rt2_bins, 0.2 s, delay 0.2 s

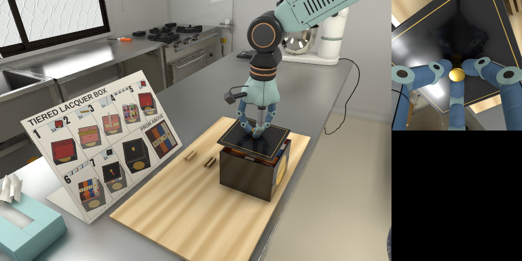R 404 -66 184, 5 -5 -100, 30 -95 6, 14, tips 0 -15 146, 13 8 146, -13 8 145. Base. Camera 317 577 553, 32 -80 -50, -94 -35 -4

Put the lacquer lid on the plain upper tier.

0 128 127 125 128 128 128 255 128 128 128 128 128 128 128 128 128 128 128 128
